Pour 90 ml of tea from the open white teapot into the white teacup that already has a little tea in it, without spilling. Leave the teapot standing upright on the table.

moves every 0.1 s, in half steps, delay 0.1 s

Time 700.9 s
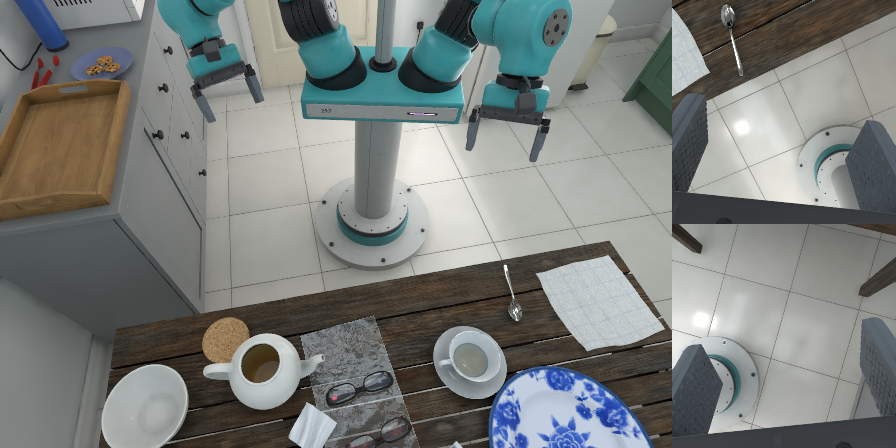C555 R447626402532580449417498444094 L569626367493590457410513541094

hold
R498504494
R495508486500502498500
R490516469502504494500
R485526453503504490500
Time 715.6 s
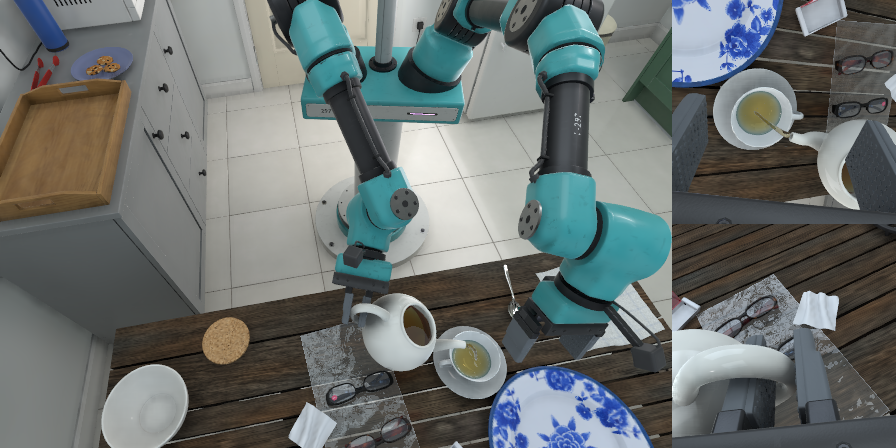C555 R502661304479540410402495520016 L571648288478589460405471490094

hold
hold
hold
hold
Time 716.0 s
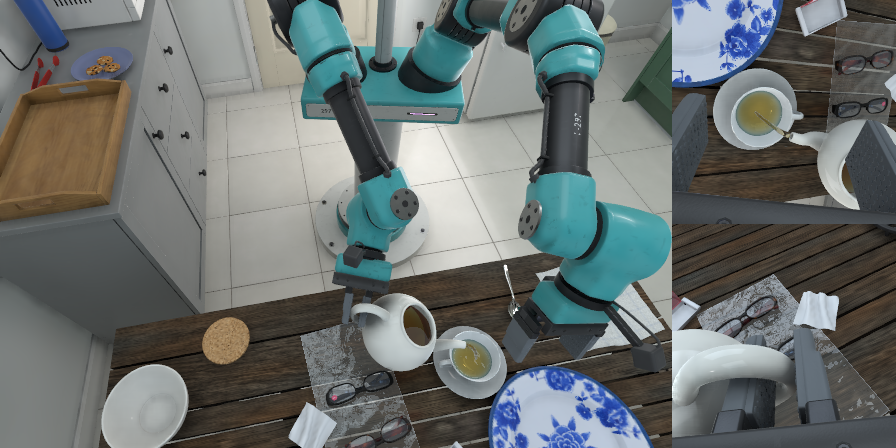C555 R502661304479539410402495520016 L571648288478589460405471490094

hold
hold
hold
hold
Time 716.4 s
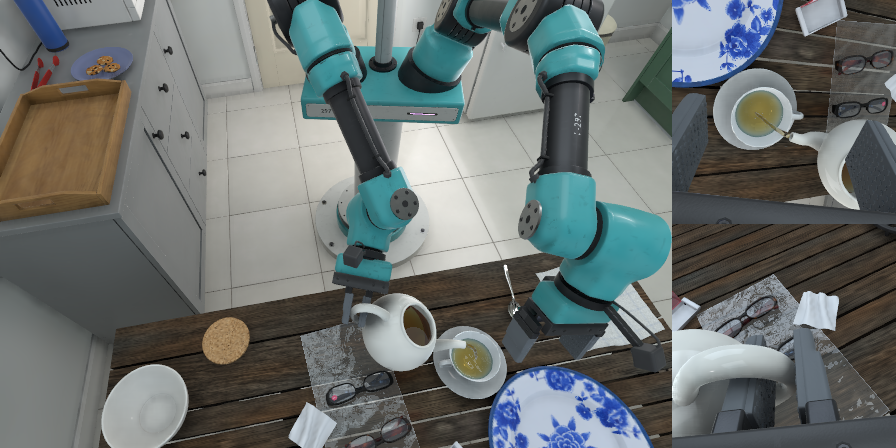C555 R502661304479539410402495520016 L571648288478589460405471490094

hold
hold
hold
hold
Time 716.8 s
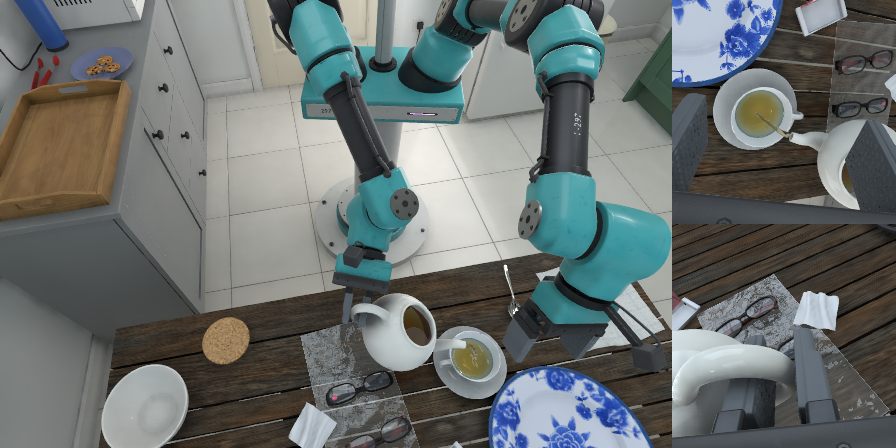C555 R502661304479539410402495520016 L571648288478589460405471490094

hold
hold
hold
hold
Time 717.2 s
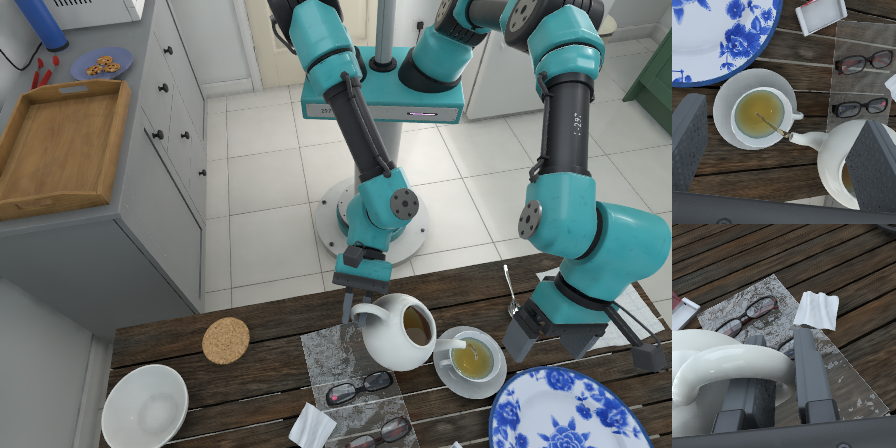C555 R502661304479539410402495520016 L571648288478589460405471490094

hold
hold
hold
hold
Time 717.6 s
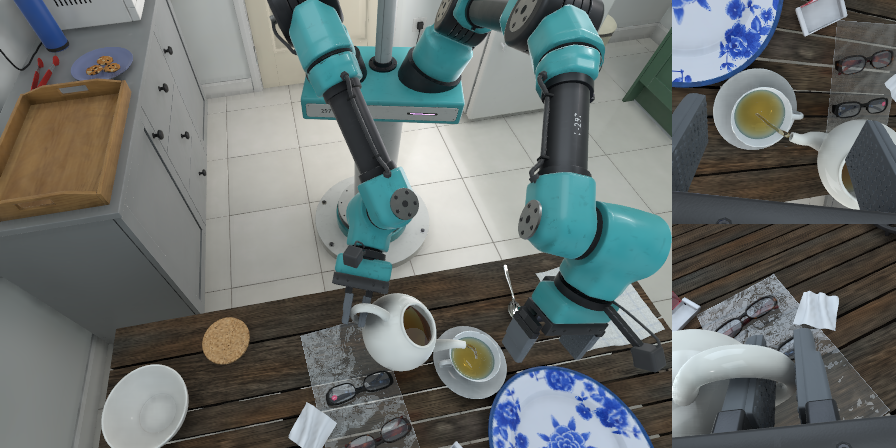C555 R502661304479539410402495520016 L571648288478589460405471490094

hold
hold
hold
hold
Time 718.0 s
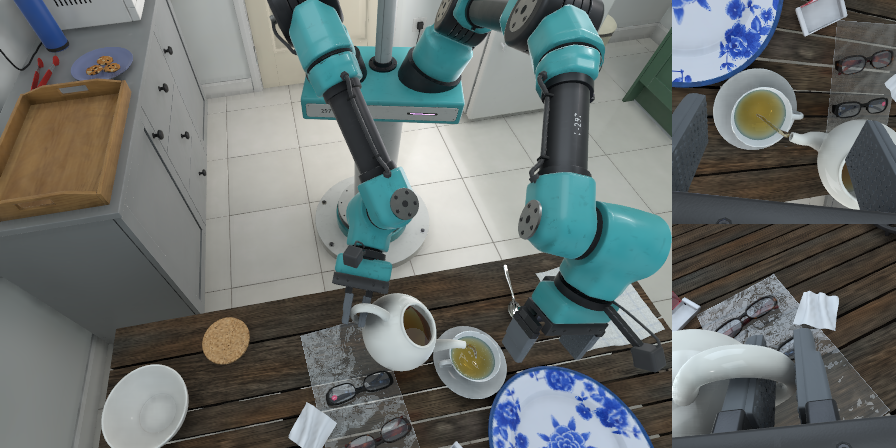C555 R502661304479540410402495520016 L571648288478589460405471490094

hold
hold
hold
hold
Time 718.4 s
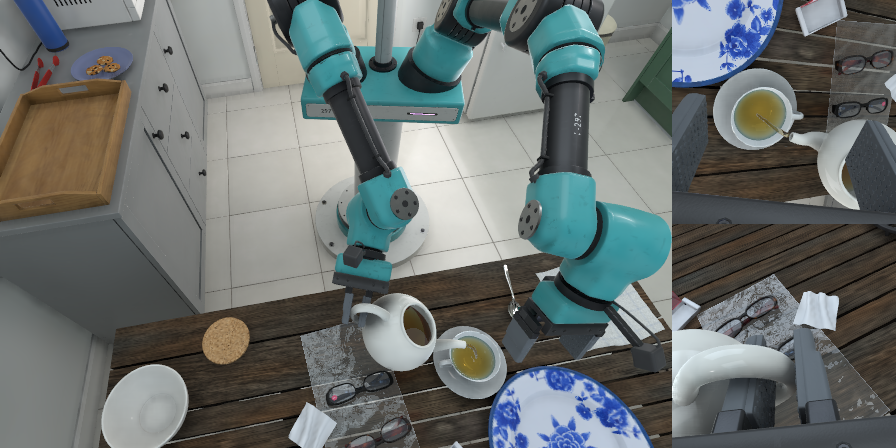C555 R502661304479539410402495520016 L571648288478589460405471490094

hold
hold
hold
hold
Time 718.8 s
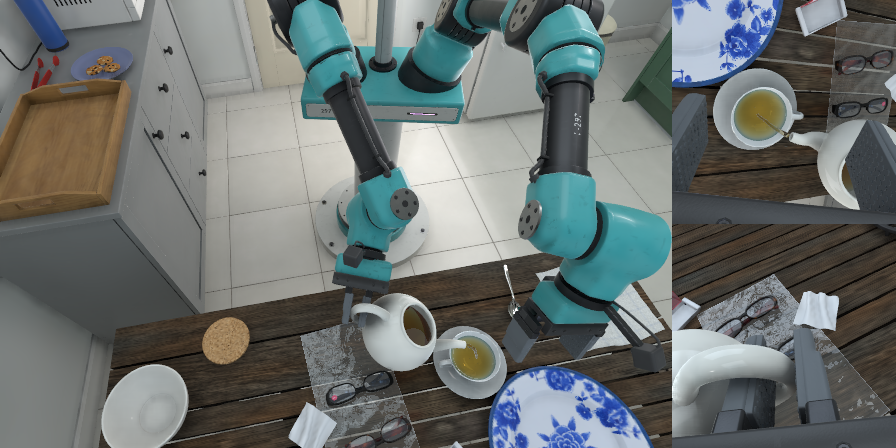C555 R502661304479539410402495520016 L571648288478589460405471490094

hold
hold
R496510502497500488500
R492524501495500480500
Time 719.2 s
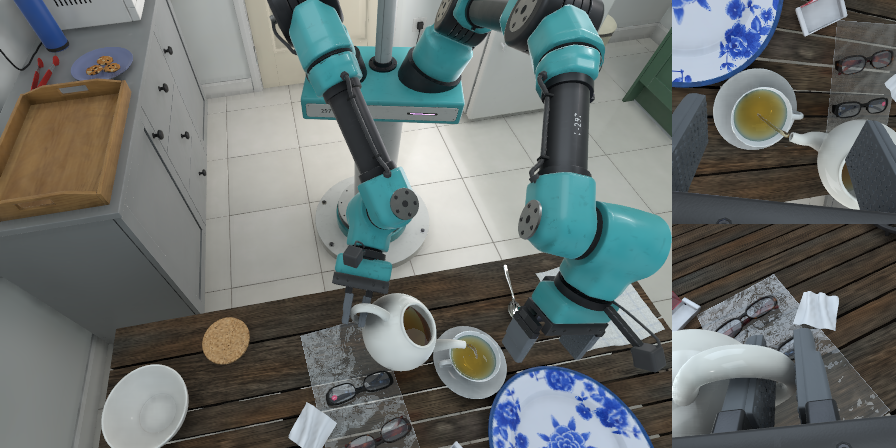C555 R502661304479539410402495520016 L571648288478589460405471490094

R490530503496500476500
R492528503496500474500
R494524504496500476500
R494522502498500478500
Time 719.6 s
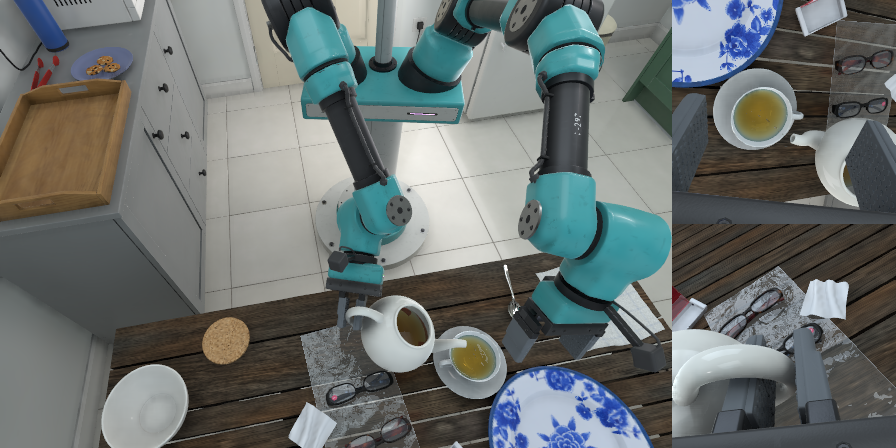C555 R500667304485539409403510520016 L571648288478589460405471490094

R496514502497500482500
R498506500497500488500
hold
hold
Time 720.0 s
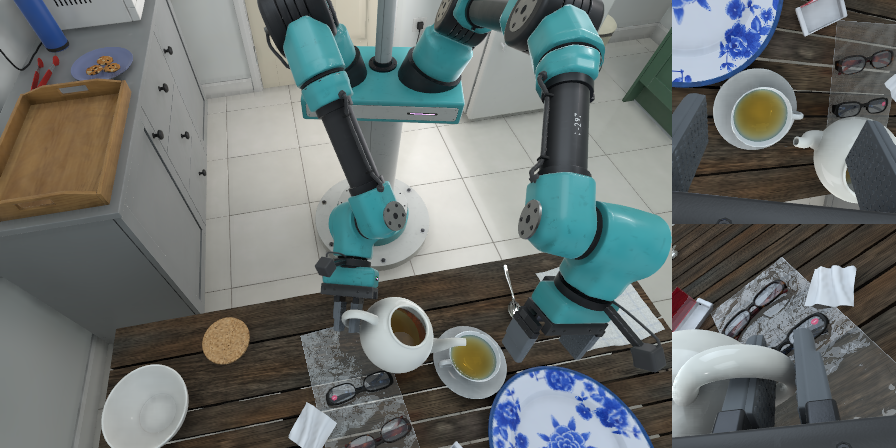C555 R499671304490539409404521520016 L571648288478589460405471490094

hold
hold
hold
hold
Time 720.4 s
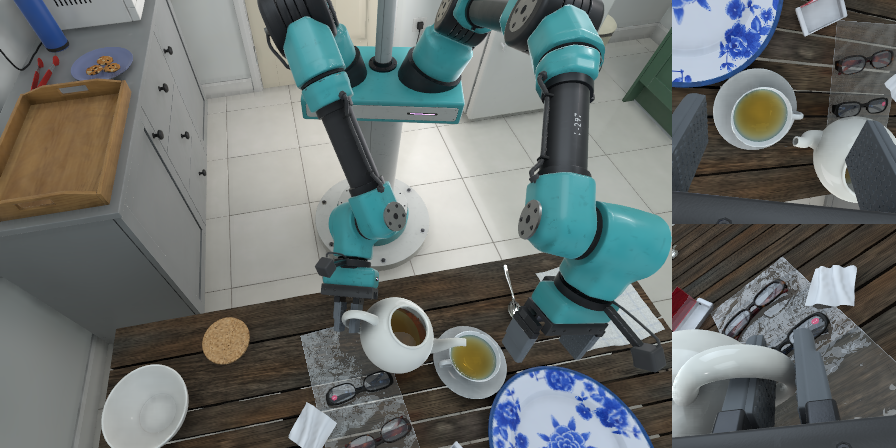C555 R499671304489539409404521520016 L571648288478589460405471490094

hold
R498492498498498494500
R492490497497498492500
R480488495495496490500
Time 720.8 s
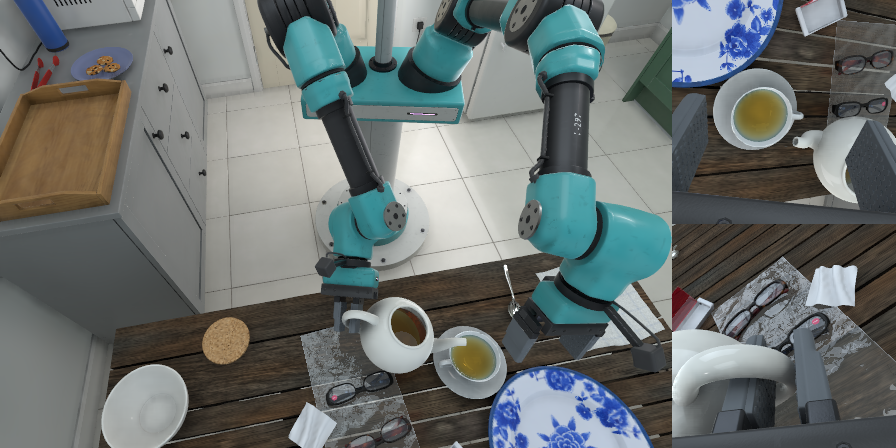C555 R499671304490539409404521519016 L571648288478589460405471490094

R471488492493496489500
R457488491495498486500
R445490490501500484500
R431490489507504480500
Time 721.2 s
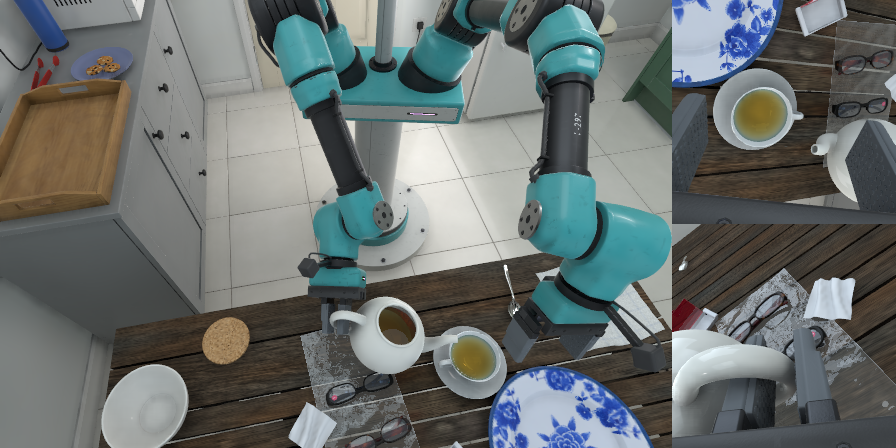C555 R493669303495537407405527516016 L571648288478589460405471490094

R425490487514506479500
R435494485515502481500
R449498486513496483500
R457502489513494485500
